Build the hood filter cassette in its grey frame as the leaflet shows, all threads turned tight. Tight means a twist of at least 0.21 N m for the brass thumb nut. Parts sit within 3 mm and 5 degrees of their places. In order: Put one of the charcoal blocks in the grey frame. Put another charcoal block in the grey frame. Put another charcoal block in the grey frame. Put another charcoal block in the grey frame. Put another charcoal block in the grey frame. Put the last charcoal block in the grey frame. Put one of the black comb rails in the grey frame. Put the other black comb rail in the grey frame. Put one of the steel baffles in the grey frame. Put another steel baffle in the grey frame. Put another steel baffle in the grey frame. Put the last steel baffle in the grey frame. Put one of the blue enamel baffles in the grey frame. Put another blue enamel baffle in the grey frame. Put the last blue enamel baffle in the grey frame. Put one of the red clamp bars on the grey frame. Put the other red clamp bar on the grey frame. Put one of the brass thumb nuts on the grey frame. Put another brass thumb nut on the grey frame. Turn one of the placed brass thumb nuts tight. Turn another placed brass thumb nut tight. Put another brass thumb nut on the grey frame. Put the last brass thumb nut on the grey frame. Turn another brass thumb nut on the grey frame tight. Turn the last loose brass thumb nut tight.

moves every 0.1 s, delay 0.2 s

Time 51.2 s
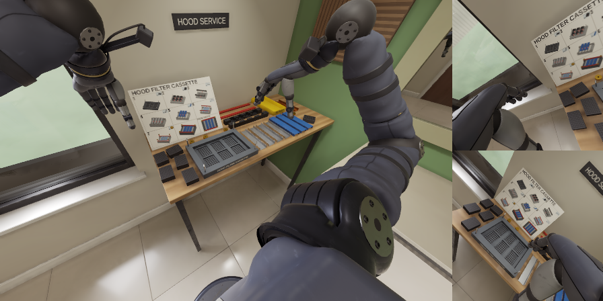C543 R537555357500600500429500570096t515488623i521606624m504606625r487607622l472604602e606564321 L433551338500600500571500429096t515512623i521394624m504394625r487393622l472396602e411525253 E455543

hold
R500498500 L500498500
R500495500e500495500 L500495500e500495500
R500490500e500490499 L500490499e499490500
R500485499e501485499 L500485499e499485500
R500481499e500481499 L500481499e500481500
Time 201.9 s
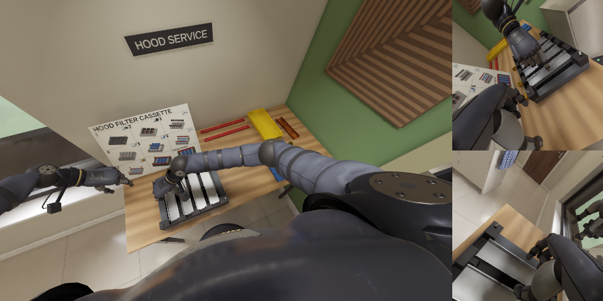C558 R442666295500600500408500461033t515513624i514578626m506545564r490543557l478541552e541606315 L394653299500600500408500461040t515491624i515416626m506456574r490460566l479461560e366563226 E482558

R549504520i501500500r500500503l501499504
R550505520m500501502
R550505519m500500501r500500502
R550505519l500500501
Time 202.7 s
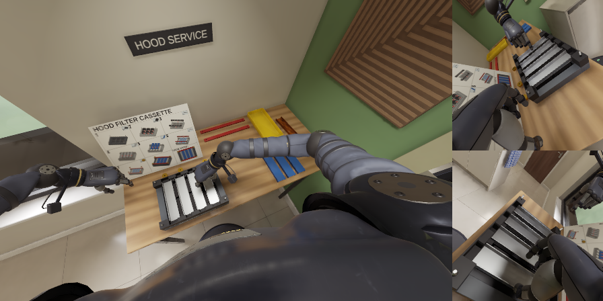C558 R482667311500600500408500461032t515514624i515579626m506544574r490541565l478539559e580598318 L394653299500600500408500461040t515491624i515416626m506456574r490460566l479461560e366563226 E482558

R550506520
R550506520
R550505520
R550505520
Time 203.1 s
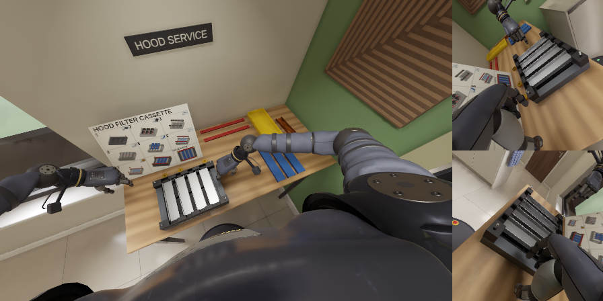C558 R504670320500600500408500461032t515514624i515579626m506544574r490540566l478539560e596592313 L394653299500600500408500461040t515491624i515416626m506456574r490460566l479461560e366563226 E482558

R550506520
R550506520e518487490
R550505520e515488492
R551505520e513491492
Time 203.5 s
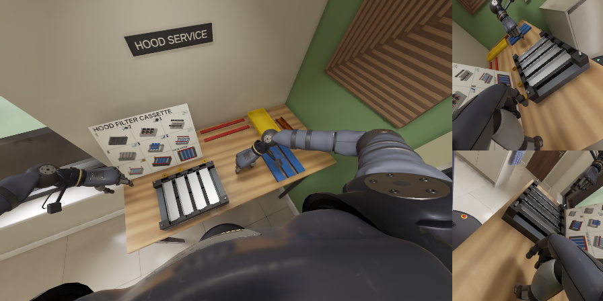C558 R527672329500600500408500461032t515514624i515579626m506544574r490540566l478539560e607586307 L394653299500600500408500461040t515491624i515416626m506456574r490460566l479461560e366563226 E482558

R550505519
R547505519
R541504516
R530503512
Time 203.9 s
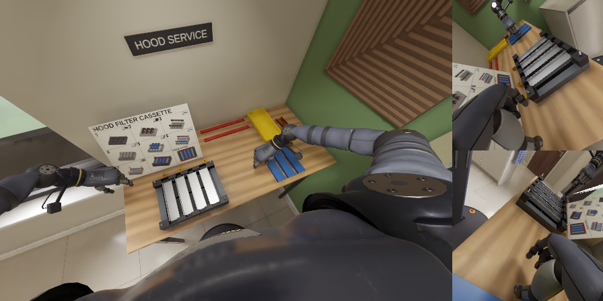C558 R549674338500600500408500461032t515514624i515579626m506544574r490540566l478539560e614581304 L394653299500600500408500461040t515491624i515416626m506456574r490460566l479461560e366563226 E482558

R517502507
R506501502
R501500500
hold
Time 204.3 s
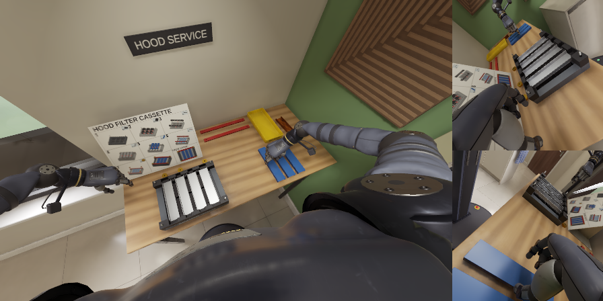C558 R562675344500600500408500461032t515514624i515579626m506544574r490540566l478539560e615581302 L394653299500600500408500461040t515491624i515416626m506456574r490460566l479461560e366563226 E482558

hold
R499505500
R498510500
R499514500
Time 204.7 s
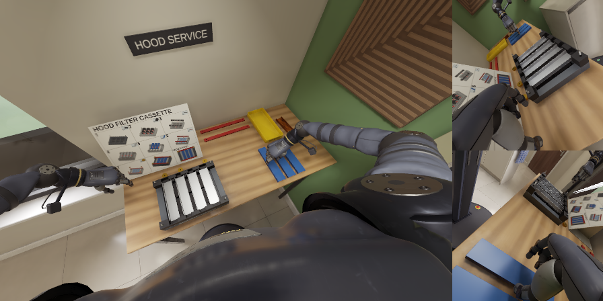C558 R563675344500600500408500461032t515514624i515579626m506544574r490540566l478539560e615581302 L394653299500600500408500461040t515491624i515416626m506456574r490460566l479461560e366563226 E482558

R499516500
R499514500
R500509500t500504500i500496499
Rt500501500i500495499
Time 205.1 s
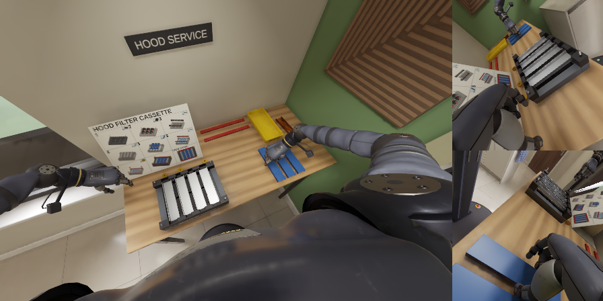C558 R562681344500600500408500461032t515514624i515579626m506544574r490540566l478539560e612585303 L394653299500600500408500461040t515491624i515416626m506456574r490460566l479461560e366563226 E482558

Ri500495500
Rt500499500i500496500
Ri500496500
Ri500496500
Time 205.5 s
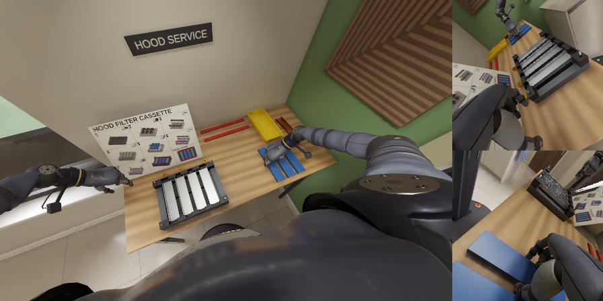C558 R562683344500600500408500461029t515515624i515575625m506544574r490540566l478539560e611586303 L394653299500600500408500461040t515491624i515416626m506456574r490460566l479461560e366563226 E482558

Ri500499500
Rt500505500i500497500
Rt501510499i501493499m500500498r500501498l501501498
R500498500t501513499i501490498m500500497r500500497
R500489500i501490498m500500497l501501497
R499478500t501512498i501488497m500500497r500500497e509484500
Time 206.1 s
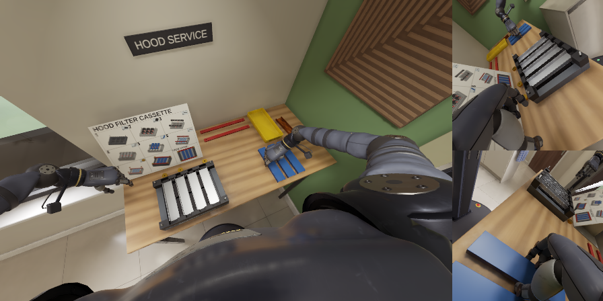C558 R562683344500600500408500461027t515516624i515572625m506544573r490540566l478539559e611586303 L394653299500600500408500461040t515491624i515416626m506456574r490460566l479461560e366563226 E482558

R495466498i501487497m500500497r500500497l501500498e513478498
R490460496m500500497l500500498e513477498
R478466491m500500497r500500497l500500498
R467477487
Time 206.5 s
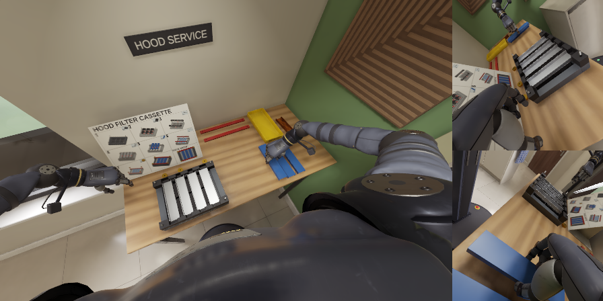C558 R561672343500600500408500461025t515517624i515571625m507544569r490540561l479540556e615581302 L394653299500600500408500461040t515491624i515416626m506456574r490460566l479461560e366563226 E482558

R457487483m500500497r500501497l500501498
R451494481
R448496480
R448496480500500501500i502488498m500501498r500501498l500501498
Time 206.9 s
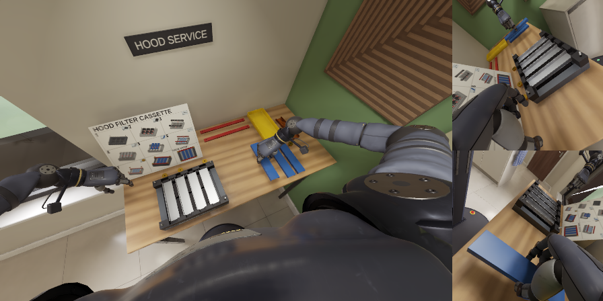C558 R545664337500600500408500461025t515517624i515571625m507544565r490541558l478541553e616577303 L394653299500600500408500461040t515491624i515416626m506456574r490460566l479461560e366563226 E482558

R448496479e481511515
R449496479
R449496480t500512498r500502499
R449496479501500501500
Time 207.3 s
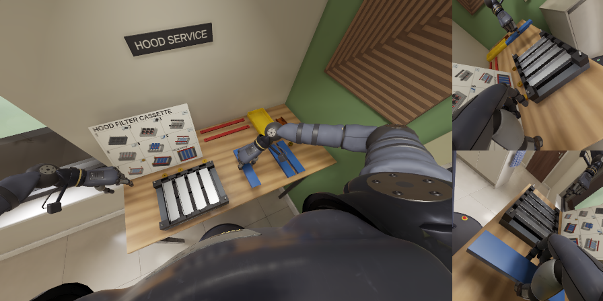C558 R522662328500600500408500461026t515517624i515571626m507545563r490542556l478542551e609582308 L394653299500600500408500461040t515491624i515416626m506456574r490460566l479461560e366563226 E482558

R448496479
R449496480
R449495479
R450496480e460514513
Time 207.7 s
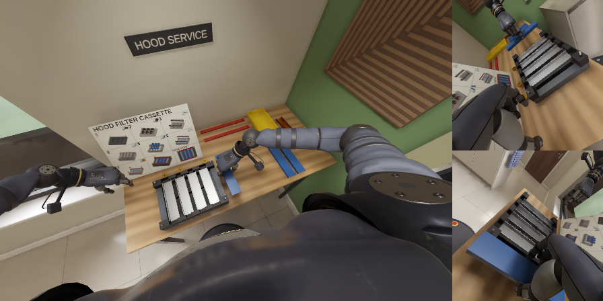C558 R500661319499600501408500461026t515517624i515571626m507545563r490543556l478542551e597589314 L394653299500600500408500461040t515491624i515416626m506456574r490460566l479461560e366563226 E482558

R455499482
R462503485
R475509490
R488514494
